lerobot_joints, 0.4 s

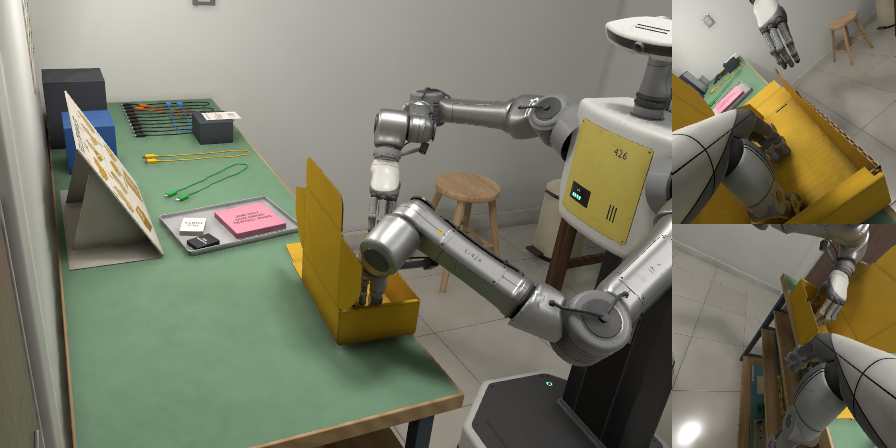R joints 43 72 -40 132 82 -63 1, 520 -223 848, -1 -5 -100, 44 90 -5, 104, tips 9 -10 133, 25 112 135, 7 113 135, -12 113 131. L joints 58 31 -36 85 86 -83 -41, 681 66 819, 0 -2 -100, 3 100 -2, 50, tips 13 -18 134, 25 -84 136, 6 -84 136, -11 -84 131. Torso joints 589. Base. Camera 1108 1009 1510, -31 -84 -44, -95 32 7
{"right_j1.pos": 42.5, "right_j2.pos": 72.0, "right_j3.pos": -39.9, "right_j4.pos": 132.2, "right_j5.pos": 82.4, "right_j6.pos": -63.1, "right_j7.pos": 1.1, "right_grip.pos": 100, "right_thumb_x.pos": 8.7, "right_thumb_y.pos": -10.3, "right_thumb_z.pos": 132.9, "right_index_x.pos": 25.4, "right_index_y.pos": 112.0, "right_index_z.pos": 134.6, "right_middle_x.pos": 6.8, "right_middle_y.pos": 112.9, "right_middle_z.pos": 135.4, "right_ring_x.pos": -11.9, "right_ring_y.pos": 113.3, "right_ring_z.pos": 130.8, "left_j1.pos": 57.6, "left_j2.pos": 31.4, "left_j3.pos": -36.0, "left_j4.pos": 85.2, "left_j5.pos": 86.1, "left_j6.pos": -82.9, "left_j7.pos": -40.6, "left_grip.pos": 48, "left_thumb_x.pos": 13.2, "left_thumb_y.pos": -17.7, "left_thumb_z.pos": 133.5, "left_index_x.pos": 25.0, "left_index_y.pos": -84.0, "left_index_z.pos": 135.9, "left_middle_x.pos": 6.3, "left_middle_y.pos": -83.7, "left_middle_z.pos": 135.7, "left_ring_x.pos": -11.3, "left_ring_y.pos": -84.3, "left_ring_z.pos": 131.4, "t1.pos": 588.8, "forward.pos": 0.0, "left.pos": 0.0, "turn_left.pos": 0.0}

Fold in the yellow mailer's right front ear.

{"right_j1.pos": 48.5, "right_j2.pos": 64.2, "right_j3.pos": -43.9, "right_j4.pos": 123.2, "right_j5.pos": 82.4, "right_j6.pos": -66.7, "right_j7.pos": -2.3, "right_grip.pos": 100, "right_thumb_x.pos": 8.3, "right_thumb_y.pos": -10.5, "right_thumb_z.pos": 133.5, "right_index_x.pos": 25.4, "right_index_y.pos": 112.3, "right_index_z.pos": 134.6, "right_middle_x.pos": 6.8, "right_middle_y.pos": 113.0, "right_middle_z.pos": 135.4, "right_ring_x.pos": -11.2, "right_ring_y.pos": 113.9, "right_ring_z.pos": 131.4, "left_j1.pos": 56.7, "left_j2.pos": 31.2, "left_j3.pos": -35.7, "left_j4.pos": 84.4, "left_j5.pos": 86.5, "left_j6.pos": -82.2, "left_j7.pos": -42.0, "left_grip.pos": 53, "left_thumb_x.pos": 12.2, "left_thumb_y.pos": -12.2, "left_thumb_z.pos": 134.6, "left_index_x.pos": 25.0, "left_index_y.pos": -84.0, "left_index_z.pos": 135.9, "left_middle_x.pos": 6.3, "left_middle_y.pos": -83.5, "left_middle_z.pos": 135.7, "left_ring_x.pos": -11.3, "left_ring_y.pos": -84.2, "left_ring_z.pos": 131.5, "t1.pos": 588.2, "forward.pos": -0.1, "left.pos": 0.0, "turn_left.pos": 0.0}
